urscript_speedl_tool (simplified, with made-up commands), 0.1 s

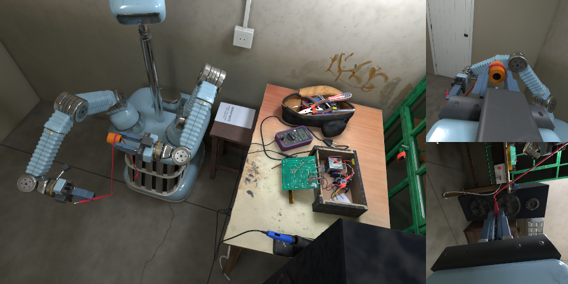R -431 997 436, 97 16 -17, 16 -99 -1, 8. L -300 816 574, -97 -17 17, 17 0 99, 37. Camera 1729, 3 82 58, 100 -4 0

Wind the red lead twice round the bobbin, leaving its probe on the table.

right: speedl(in_tool([0.216, -0.063, -0.009, 0.01, 0.01, 0.61]), a=5)
right: rq_move(255)
left: speedl(in_tool([0.038, -0.178, -0.001, 0.00, 0.00, 0.00]), a=5)
left: rq_move(181)
